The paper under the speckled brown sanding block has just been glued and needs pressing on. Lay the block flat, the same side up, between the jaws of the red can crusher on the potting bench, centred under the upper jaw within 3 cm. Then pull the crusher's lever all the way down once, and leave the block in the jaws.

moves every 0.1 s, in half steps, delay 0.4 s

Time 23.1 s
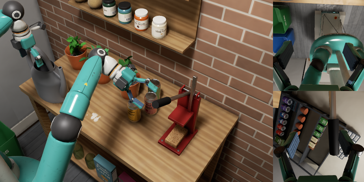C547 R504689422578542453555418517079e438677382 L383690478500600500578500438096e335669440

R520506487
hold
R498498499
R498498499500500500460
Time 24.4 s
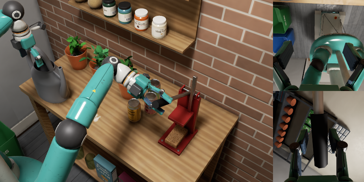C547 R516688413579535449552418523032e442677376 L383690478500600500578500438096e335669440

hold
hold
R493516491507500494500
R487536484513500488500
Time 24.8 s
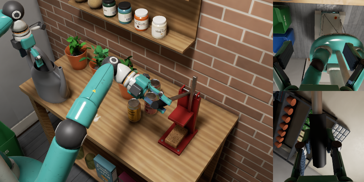C547 R516688412579535449552418523027e442677376 L383690478500600500578500438096e335669440

R482554480522500483500
R481568477527500481500
R484576481528500479500
R487578484530500479500
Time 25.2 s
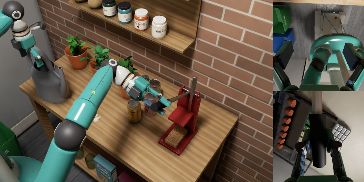C547 R514692411581534451547414519027e442675372 L383690478500600500578500438096e335669440

R489580489530500479500
R494582493530502479500
R498582499530502479500
R501582503530500479500
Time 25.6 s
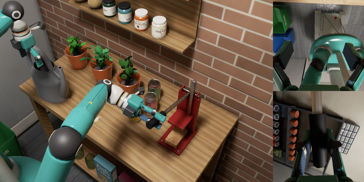C547 R511709406587528459531405500027e441672364 L383690478500600500578500438096e335669440

R505582509530500479500
R508580512530500479500
R513578516530500479500
R515576521530500479500
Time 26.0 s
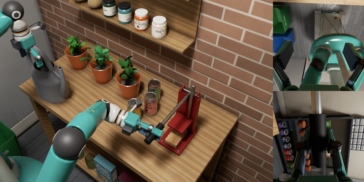C547 R510727406591521464514404477027e444675368 L383690478500600500578500438096e335669440

R520574525530500479500
R521568528527500481500
R518554524523500485500
R516538519518500488500
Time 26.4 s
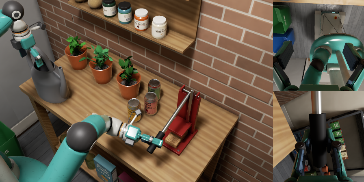C547 R513745409594513468497410456027e452684380 L383690478500600500578500438096e335669440

R511526515512498492500
R509518510509498495500
R507514509508500497500
R506512507506500496500
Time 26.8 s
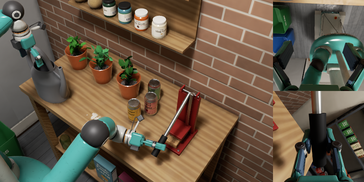C547 R517758414595506469486420441027e458696390 L383690478500600500578500438096e335669440

R503506503
hold
hold
R494488493495500507500
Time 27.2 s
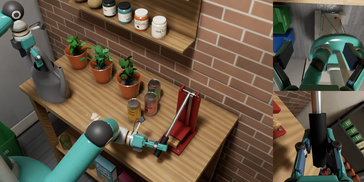C547 R519761416595503470482424437027e460701392 L383690478500600500578500438096e335669440

R487472484489500513500
R480450475481500516500
R477436472475500520500
R477428472474500522500
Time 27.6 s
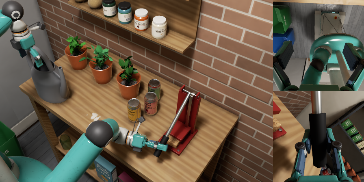C547 R519760416595504470483423438027e459699392 L383690478500600500578500438096e335669440

R480424475472500521500
R485422479472500521500
R487420484472500521500
R490418487472500521500
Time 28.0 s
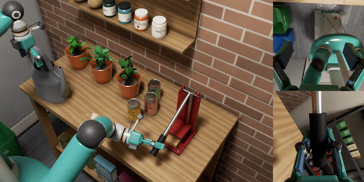C547 R514748410594512468496412453027e453686382 L383690478500600500578500438096e335669440

R495416491472500521500
R497416497472498521500
R500418500472498521500
R504418506472500521500
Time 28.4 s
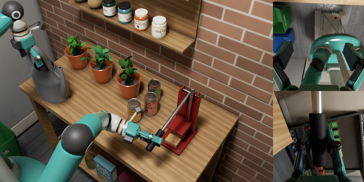C547 R511732406591521465512405472027e446676370 L383690478500600500578500438096e335669440

R507418509472500521500
R512418513472498521500
R515422517472498521500
R516426519473498519500
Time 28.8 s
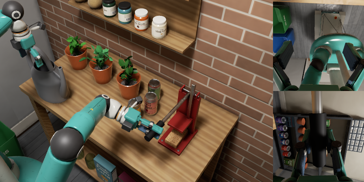C547 R510714406587529459528404493027e441673364 L383690478500600500578500438096e335669440

R517434522476498518500
R516446519480498513500
R513460516486498509521
R507478509491498505500
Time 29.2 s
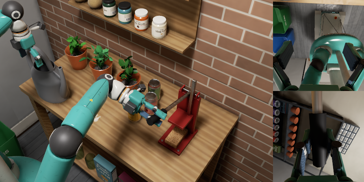C547 R513697409581534453544411512027e441674369 L383690478500600500578500438096e335669440

hold
hold
hold
R499494497
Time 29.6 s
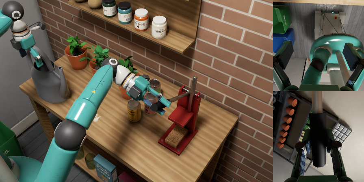C547 R515689412578535449552417522027e442677376 L383690478500600500578500438096e335669440

R496494500500500500540
R478490513500500500540
R455488527500500500540
R435496539500500500532
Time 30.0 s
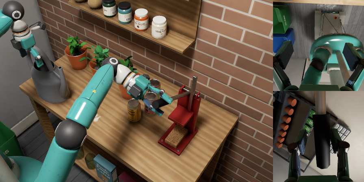C547 R515689412579535449551417522048e442676376 L383690478500600500578500438096e335669440

R429510543
R443524536
R463530524
R481520510
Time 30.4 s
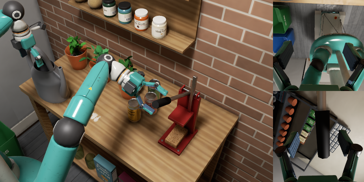C547 R507688418579535450551417522090e439676379 L383690478500600500578500438096e335669440

hold
R499498497
hold
hold
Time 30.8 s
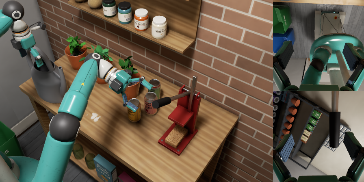C547 R498693424579535449551417523096e436677383 L383690478500600500578500438096e335669440

hold
hold
hold
hold
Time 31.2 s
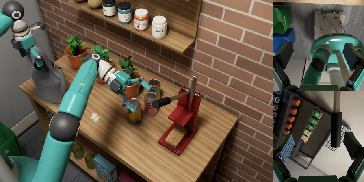C547 R498693424579535449551417523096e436677383 L383690478500600500578500438096e335669440

hold
hold
hold
hold
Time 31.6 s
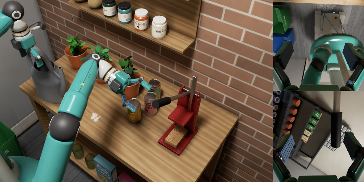C547 R498693423579535449551417523096e436677383 L383690478500600500578500438096e335669440

hold
hold
hold
hold
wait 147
done
